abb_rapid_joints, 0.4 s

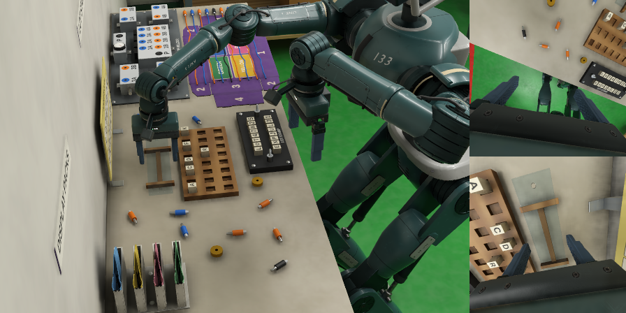R joints 96 6 -113 41 -70 80 -48, 624 -106 37, 1 -1 -100, 98 -18 1, 72. L joints 129 49 -101 115 -59 97 -115, 360 188 239, 0 0 -100, 0 -100 0, 110. Torso joints 289. Base. Camera 830 1209 1083, -23 -75 -62, -95 31 -2
T_ROB_R: MoveAbsJ [96.0,6.2,-113.0,41.0,-69.9,80.0,-47.7], vmax, fine, tool0;
T_ROB_R: g_MoveTo 71.7;
T_ROB_L: MoveAbsJ [129.3,49.0,-100.6,114.8,-58.7,97.1,-114.6], vmax, fine, tool0;
T_ROB_L: g_MoveTo 110.0;
Set_torso [289.3];
Set_base [0.0,0.0,0.0];

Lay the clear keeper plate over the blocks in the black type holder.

T_ROB_R: MoveAbsJ [95.0,6.0,-113.1,40.5,-70.2,79.2,-47.8], vmax, fine, tool0;
Set_base [-0.2,-0.1,0.0];
